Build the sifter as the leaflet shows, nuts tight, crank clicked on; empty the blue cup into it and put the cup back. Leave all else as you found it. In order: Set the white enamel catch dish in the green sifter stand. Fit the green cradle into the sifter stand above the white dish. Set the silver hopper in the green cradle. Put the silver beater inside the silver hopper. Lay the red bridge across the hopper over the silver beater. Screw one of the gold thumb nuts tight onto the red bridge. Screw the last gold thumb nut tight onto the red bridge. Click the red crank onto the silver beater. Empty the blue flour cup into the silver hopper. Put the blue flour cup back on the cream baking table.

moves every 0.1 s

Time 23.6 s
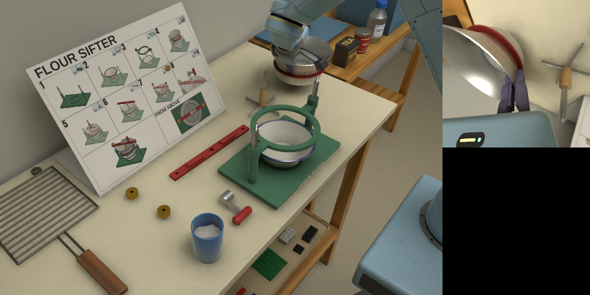C542 R547645492522589540457546422003e573549419

R481456480501514500500
R474461475500519500500
R471465470500522500500
R470469467501523500500
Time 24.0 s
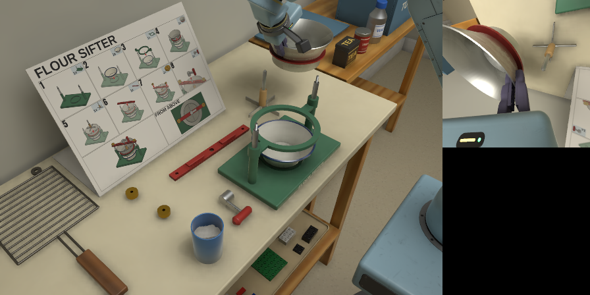C542 R537627481532589533437546437003e571547411

R472471465501524500500
R474471462500525500500
R478471460500525500500
R482470458500526500500
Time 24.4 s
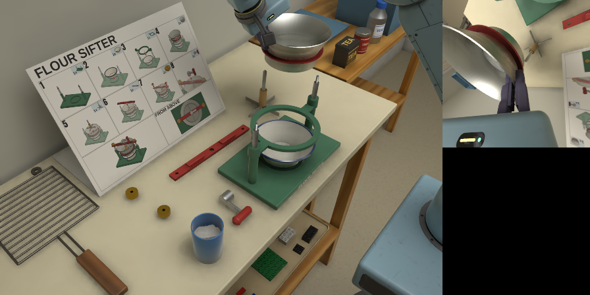C542 R525614465541589520419546464003e565548404

R485471456500525500500
R488473454501525500500
R490477452501526500500
R492492453500525500500
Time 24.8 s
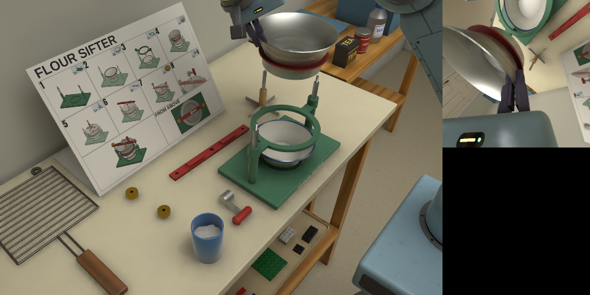C542 R520602446545589504411545497003e563548397

R493510457499522499500
R495527472500515499500
R498538487500508499500
R500541497
